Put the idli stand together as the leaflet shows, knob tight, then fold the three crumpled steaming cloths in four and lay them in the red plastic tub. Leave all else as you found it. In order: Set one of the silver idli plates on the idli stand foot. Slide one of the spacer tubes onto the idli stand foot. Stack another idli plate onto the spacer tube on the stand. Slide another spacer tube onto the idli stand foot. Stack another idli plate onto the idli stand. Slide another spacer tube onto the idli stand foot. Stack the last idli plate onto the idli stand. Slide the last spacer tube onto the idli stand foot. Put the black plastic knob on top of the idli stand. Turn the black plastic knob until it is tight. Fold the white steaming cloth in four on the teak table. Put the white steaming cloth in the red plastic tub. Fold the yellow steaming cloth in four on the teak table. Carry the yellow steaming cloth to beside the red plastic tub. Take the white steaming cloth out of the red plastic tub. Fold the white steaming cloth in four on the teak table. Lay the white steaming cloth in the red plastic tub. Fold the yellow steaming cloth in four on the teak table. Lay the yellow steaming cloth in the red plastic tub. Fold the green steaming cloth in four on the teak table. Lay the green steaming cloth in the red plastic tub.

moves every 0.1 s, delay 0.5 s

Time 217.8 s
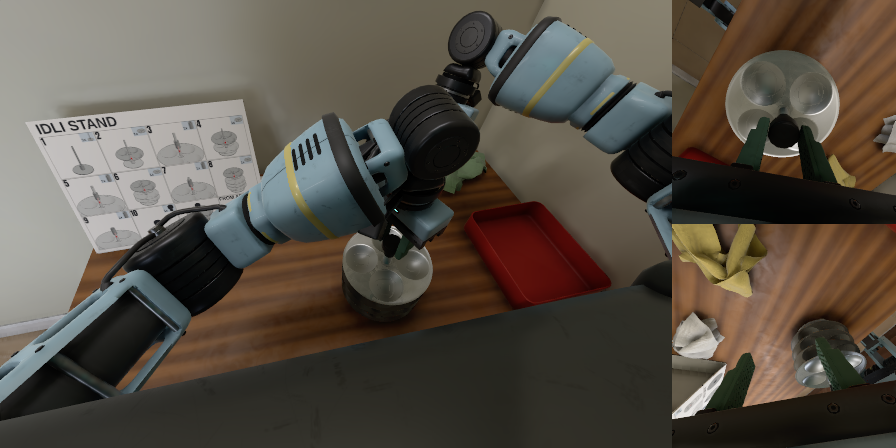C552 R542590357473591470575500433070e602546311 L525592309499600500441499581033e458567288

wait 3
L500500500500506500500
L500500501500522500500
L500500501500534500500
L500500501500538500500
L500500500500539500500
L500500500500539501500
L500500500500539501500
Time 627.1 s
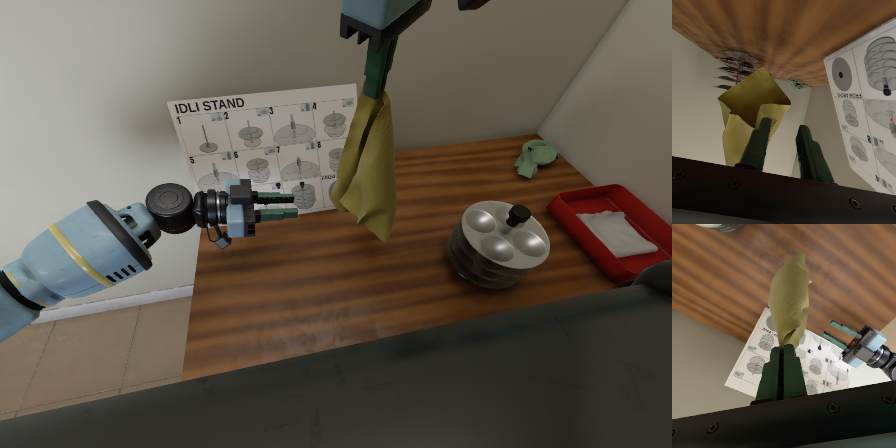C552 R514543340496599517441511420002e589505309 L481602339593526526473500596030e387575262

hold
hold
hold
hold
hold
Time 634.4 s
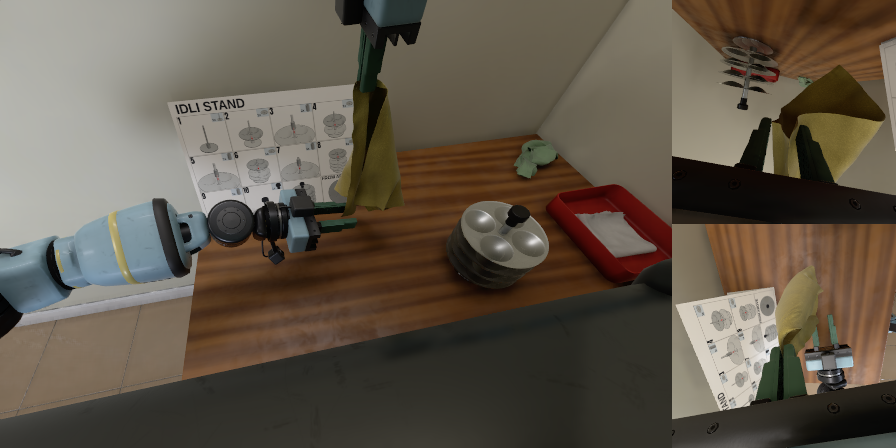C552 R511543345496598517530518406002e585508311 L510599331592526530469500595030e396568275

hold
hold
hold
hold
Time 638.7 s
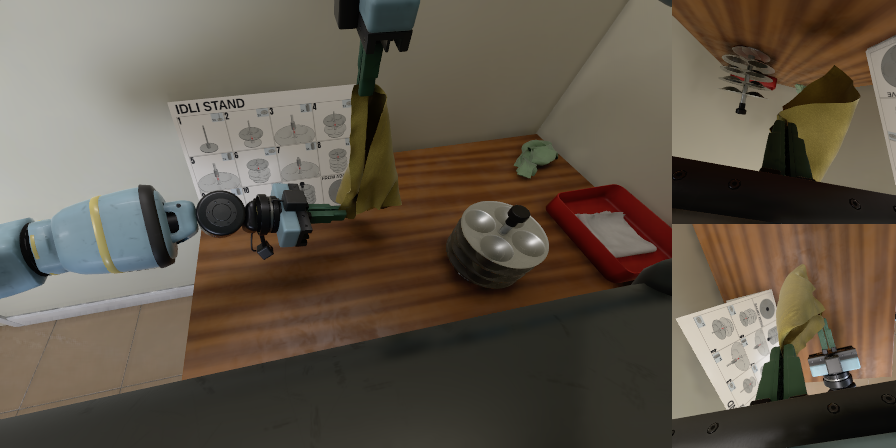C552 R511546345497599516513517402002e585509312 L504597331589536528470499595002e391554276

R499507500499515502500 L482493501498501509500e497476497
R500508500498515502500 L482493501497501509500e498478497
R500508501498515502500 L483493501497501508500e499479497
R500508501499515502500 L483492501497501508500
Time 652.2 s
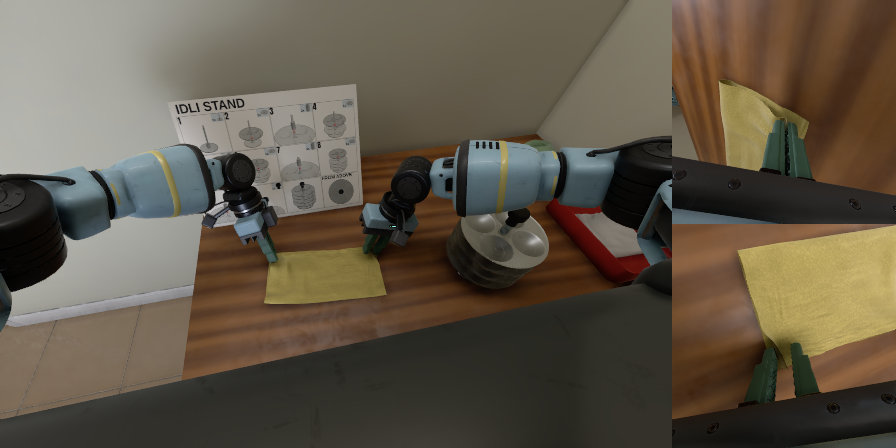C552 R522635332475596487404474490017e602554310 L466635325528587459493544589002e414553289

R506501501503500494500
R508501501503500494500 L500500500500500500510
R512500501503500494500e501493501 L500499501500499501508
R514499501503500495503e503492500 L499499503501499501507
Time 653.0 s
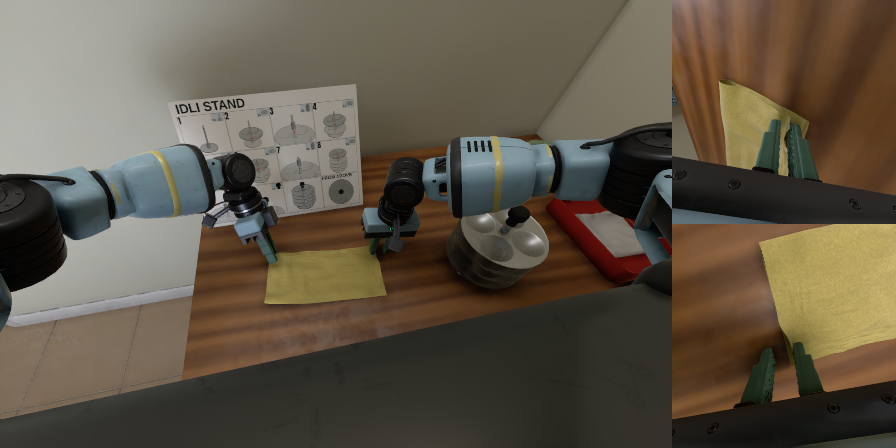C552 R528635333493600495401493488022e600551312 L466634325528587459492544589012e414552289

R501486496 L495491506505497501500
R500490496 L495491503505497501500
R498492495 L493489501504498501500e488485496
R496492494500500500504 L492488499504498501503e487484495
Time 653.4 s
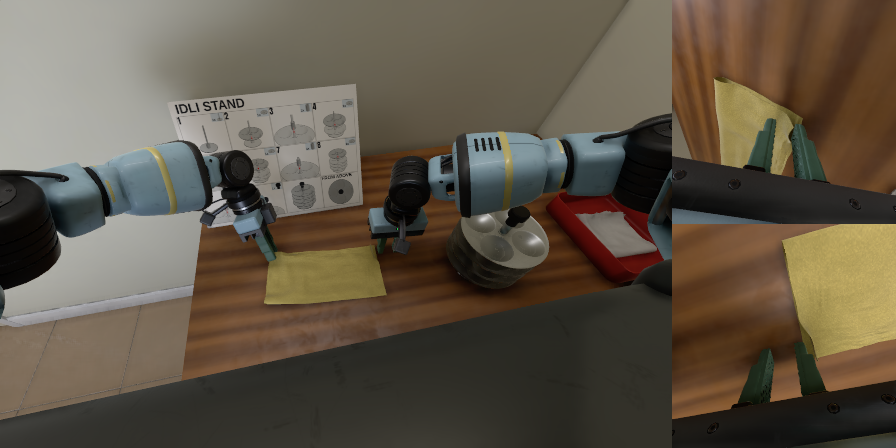C552 R532632332499600499401498488025e602548311 L464633328528589465490539591022e413550288

R495492493 L490487498504497500500e484485493
R494493493 L489487497504498500500
R494494493499500501500 L488487497504498501500
R494495494499500501504 L489487497504497501500
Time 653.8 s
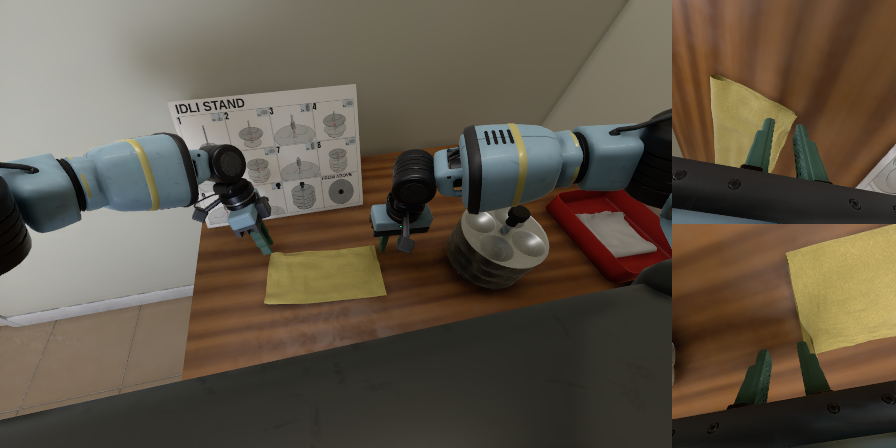C552 R532627330499600500401499488030e603545311 L462629330527592472486532594023e408545287

R495496494 L489488496504497500500
R495497494 L489489496504498500503
R496498495 L489489496504498501500
R496498495500499501500 L490490495503498500500
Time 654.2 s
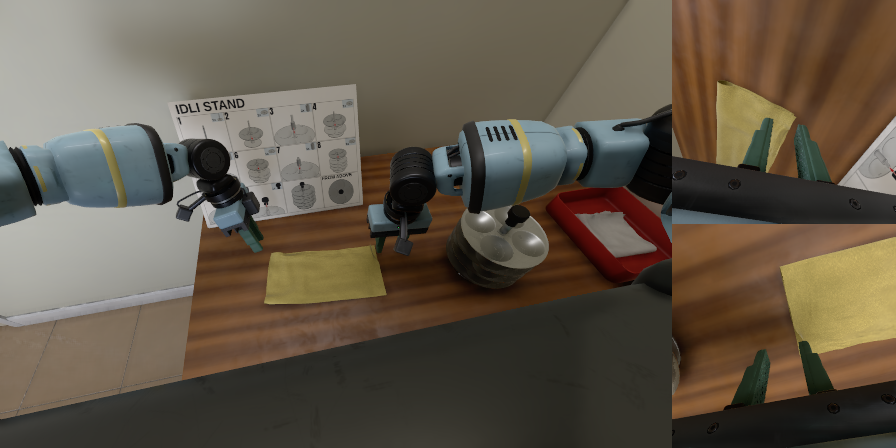C552 R530624327499600500401499488034e603544311 L457623329527594480482526595026e401539284

R496498495 L490490494502498500500
R497499495500500500503 L490491493502498500500
R497499495 L490491493503498500500e489490490
R496499496500500501500 L489492492503498501500e489488489
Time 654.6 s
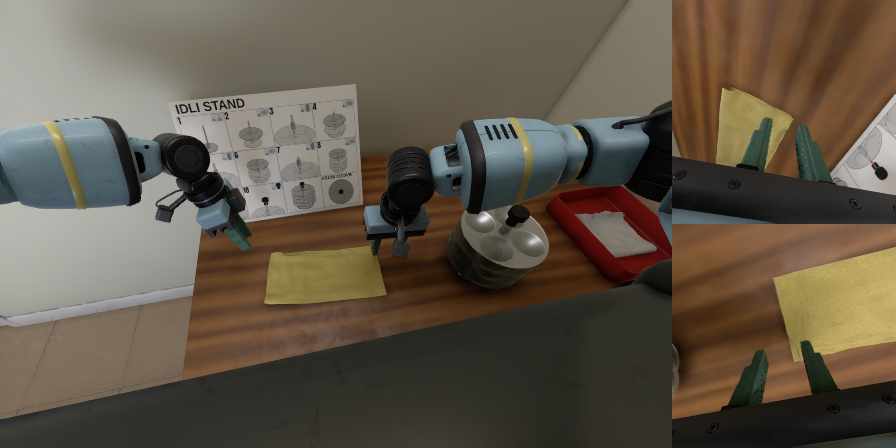C552 R528623325499600500401499488038e602544312 L452618327527595487478519596029e394534279

R496498496 L489492492503498501500
R497499496499500500503 L490492491502498500500
R497499496500500500500 L489492491503498500500
R497500496 L490494491503498500500
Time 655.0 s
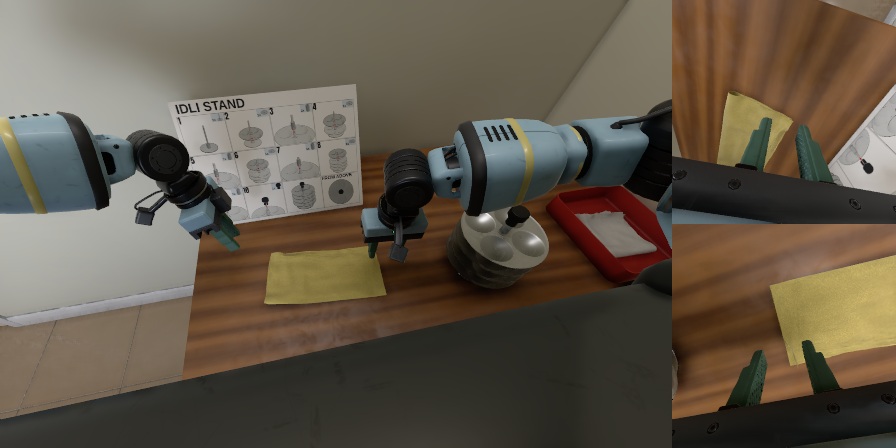C552 R526622322498600500401498488041e601544312 L448614324527596492475515596029e388530274

R498500498 L494496494
hold
hold
hold
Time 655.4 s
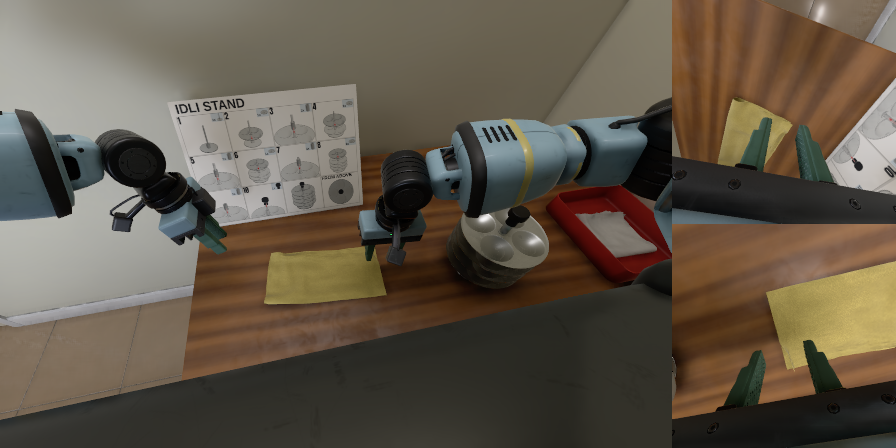C552 R525621321497600499401497488044e600544312 L443610320527596497472511595029e382527268

hold
R499504500 L495499497501499501500
R499508501499501501500e498501501 L490497495503498501500
R499513501 L486495493504498501500
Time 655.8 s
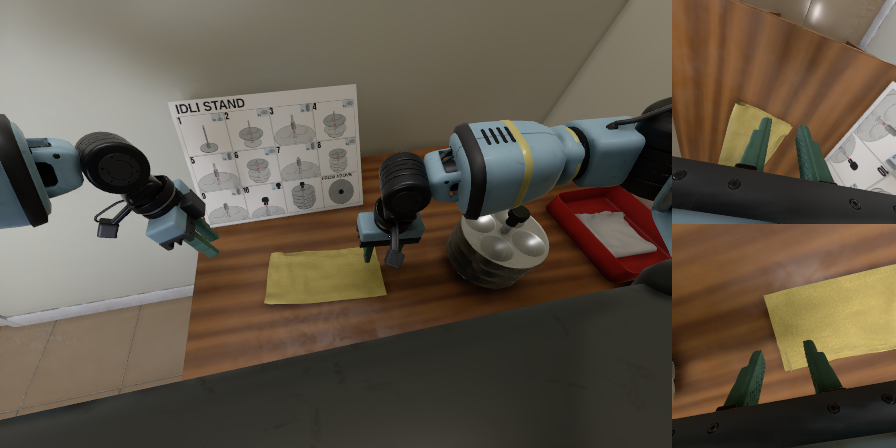C552 R524621320497600500401497488044e600544312 L442609319527596499471510595029e381526266

R498515502500501500500 L482495490505498501500
R498517501 L481496490505497501500
R498517501500501500500 L480496490503497501500
R498518500 L480496490e485507478
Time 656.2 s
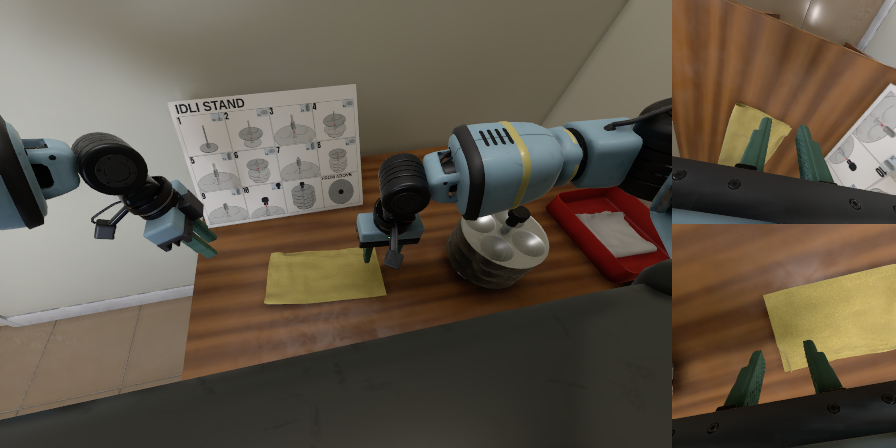C552 R524623320496600499401496488044e600544312 L439609318526597501469507595029e379525263

R498517500 L481497490500499500500e486507478
R499514500 L485498492500499500500
R499509500 L490499495
L495500497
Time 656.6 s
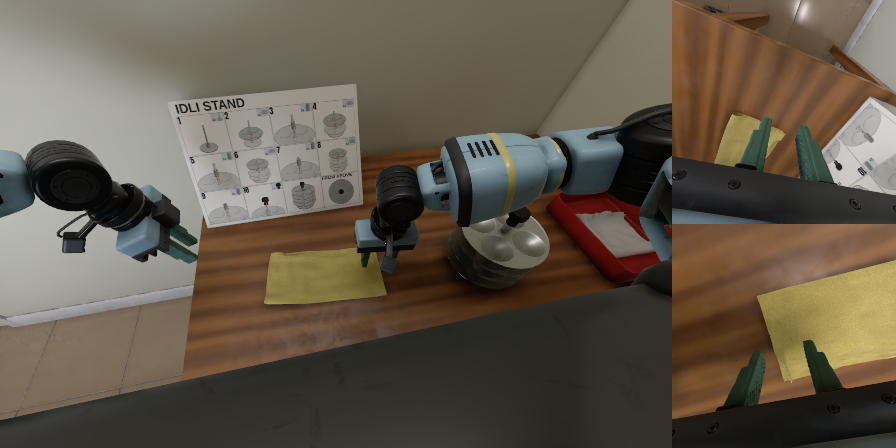C552 R523630321496600499401496490044e598548313 L431607313524597508466501594029e372524254

hold
L500500500
hold
hold
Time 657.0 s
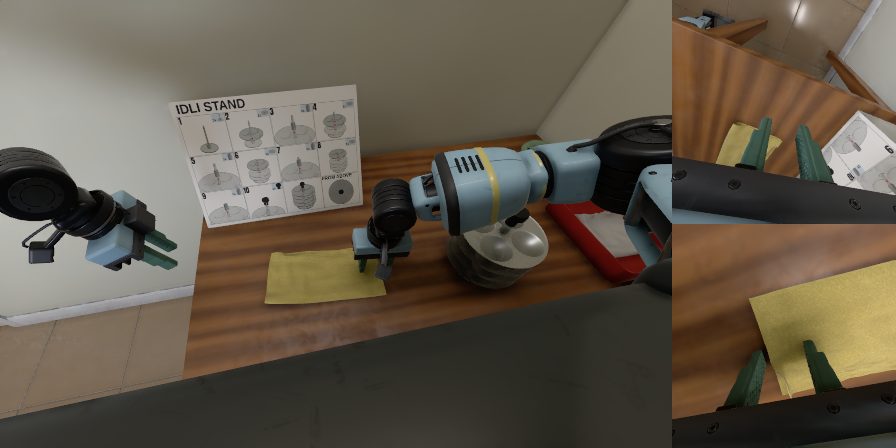C552 R523637321496600499401496490044e596552313 L425606310524597509464500593029e368527247

R500502500
R500504500
R500505500
R500504500
R500504500
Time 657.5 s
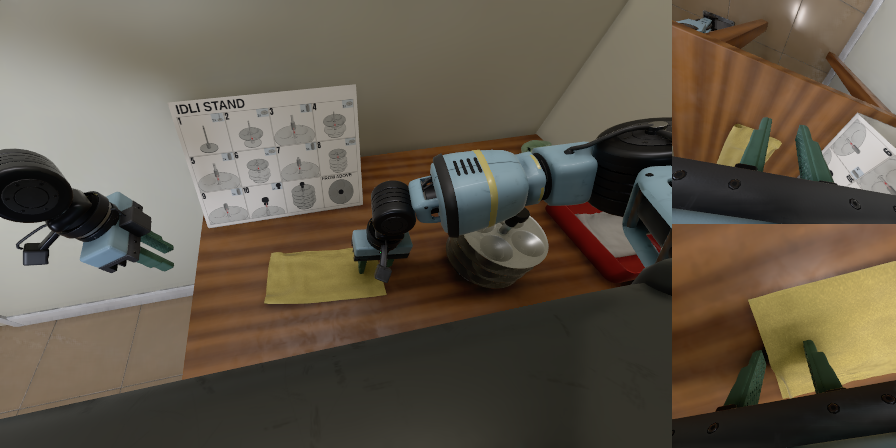C552 R522637321496600499401496490044e596552313 L424606310524597509464500593029e368527247

R500504500
hold
R500504500500500501494
R499504500
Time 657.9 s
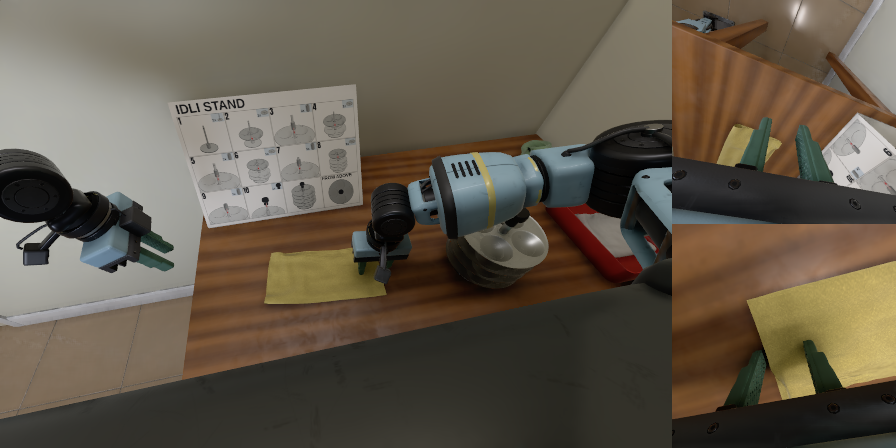C552 R522638321496600499401496490045e595553313 L424606310524597509464500593029e368527247

R497504500500500501490
R494503499499500502500
R494503499499500502490
R494503499500500502490
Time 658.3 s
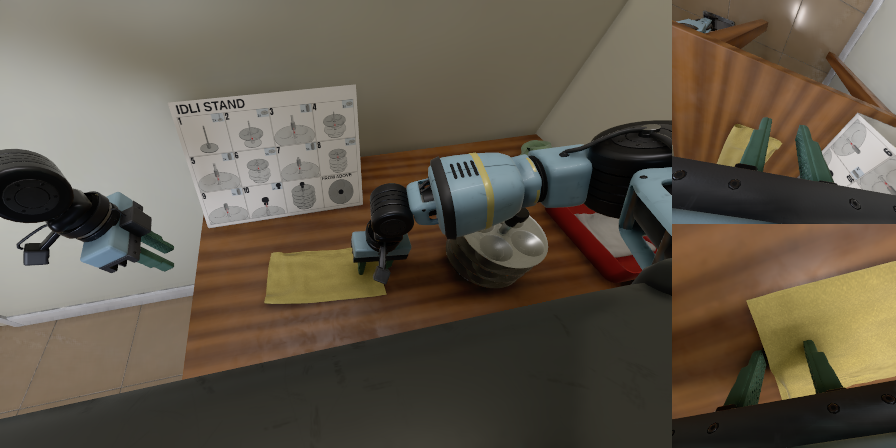C552 R523638321497600499401497490042e595553314 L424606310524597509464500593029e368527247

R495503499500500502490
R495503499499499502490
R494503499499499502490
R496503499500500501496
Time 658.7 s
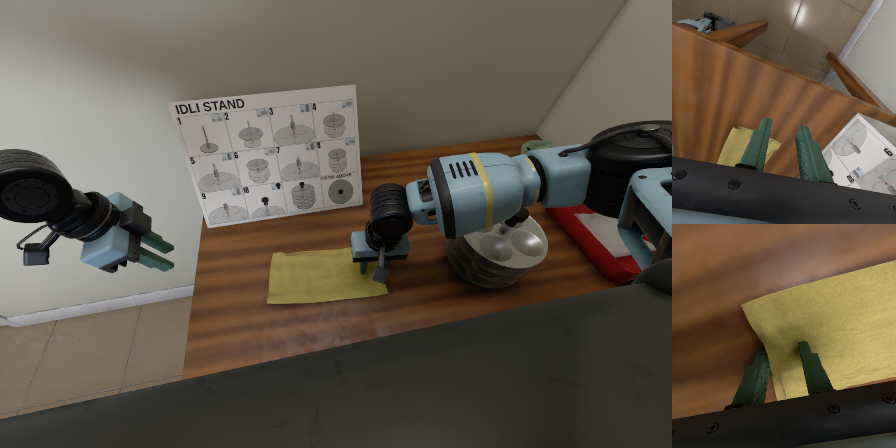C552 R522638321496600499401496490025e595553314 L424606310524597509464500593029e368527247

R496504499500500501492
R496503499500500501494
R495504499499500501495
R496504499499500501495
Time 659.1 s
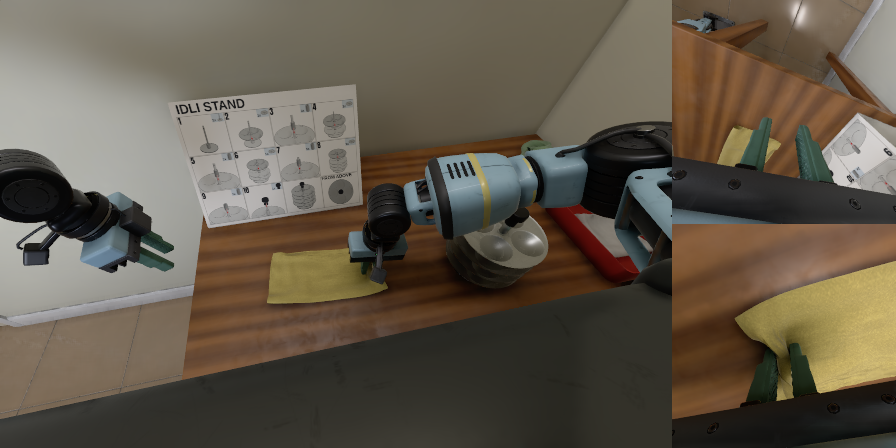C552 R520638321495600499401495490015e594553314 L424606310524597509464500593029e368527247

R499504499500500500495
hold
hold
hold
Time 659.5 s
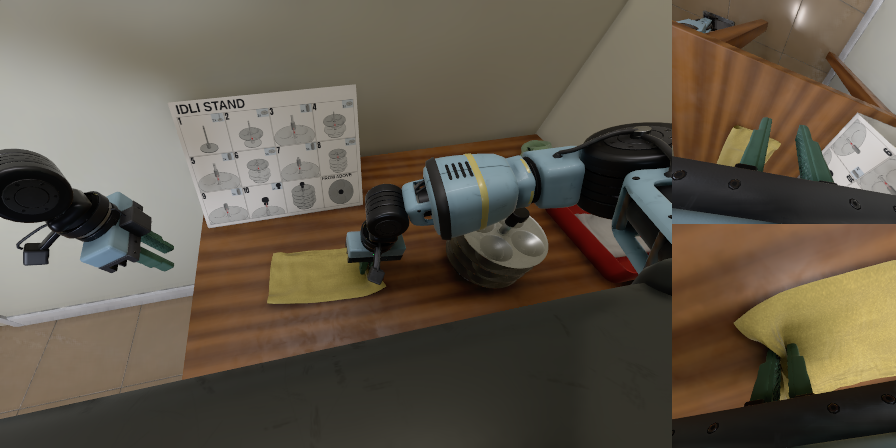C552 R518638321494600499401494490009e593554314 L424606310524597509464500593029e368527247

R499498500
R498494499500500499500
R497489499500500498500
R497485499500500498500
R496483500500500498500
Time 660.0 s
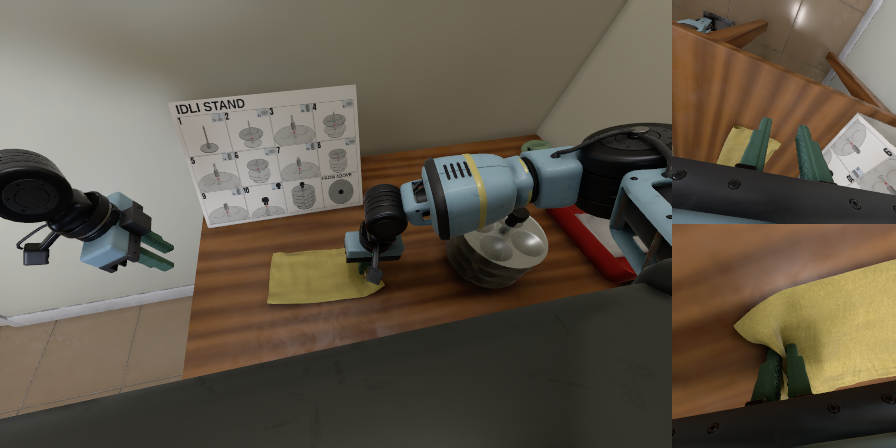C552 R518638321494600499401494490009e593554314 L424606310524597509464500593029e368527247

R496482500500500498490
R496483499500500498500
R497483499500500498500
R498487500500500498500
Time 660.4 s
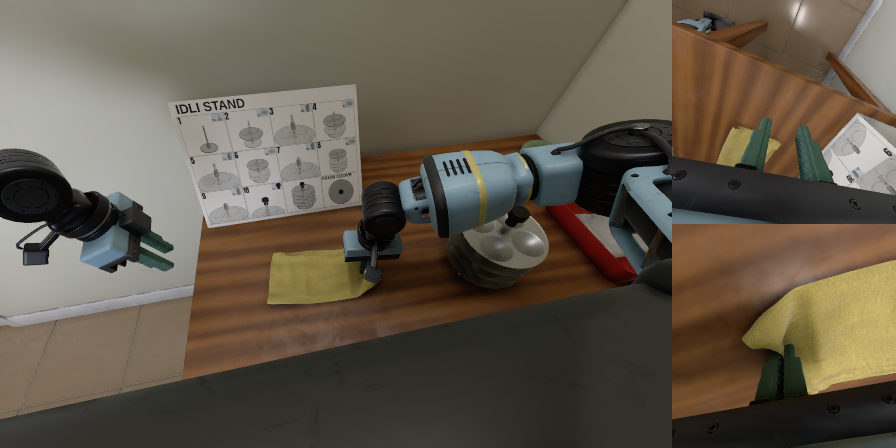C552 R517635320495600499401495490003e592552315 L424606310524597509464500593029e368527247

R498492500
R499497500500500499500
R500499500
hold
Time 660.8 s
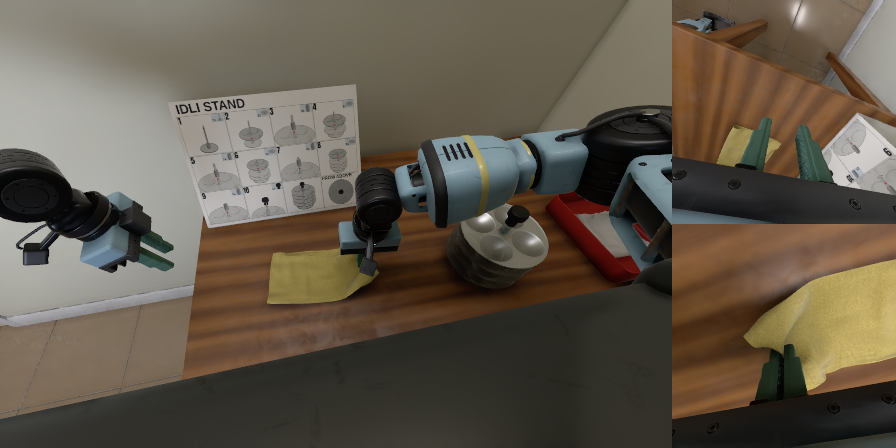C552 R515627320498600499401498490003e590548316 L424606310524597509464500593029e368527247

hold
hold
R495496499500500499500
R490491499500500497500e486491505
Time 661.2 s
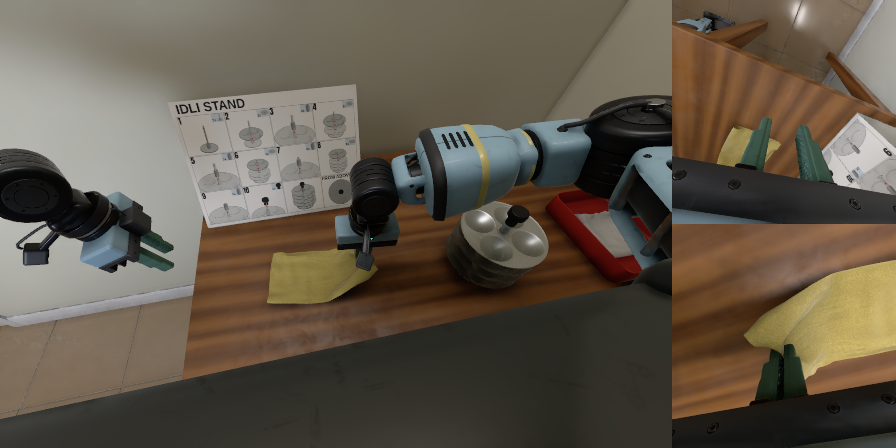C552 R515624320500600500401500490003e589547316 L424606310524597509464500593029e368527247

R486487499501500496500
R483486498501501495500
R480488497501501495500
R478492498501500495500
R477496498501500495500
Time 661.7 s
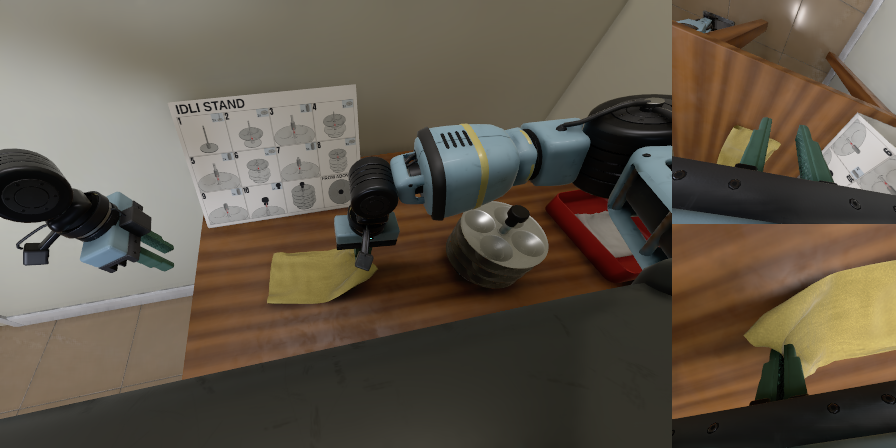C552 R513623320501600500401501490003e586545317 L424606310524597509464500593029e367527247

R476499498501501495500
R475501498501501495500
R475502498500500495500
R476502498500500495500e465500497
